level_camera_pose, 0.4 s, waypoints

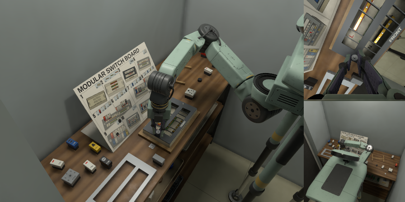R 35 700 567, 0 100 0, 100 0 -8, 16. Base. Camera 1566, 1 69 73, 100 -1 0
R509675392500600500600500492016 B500500500

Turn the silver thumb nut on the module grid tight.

R509675392500600500594500533031
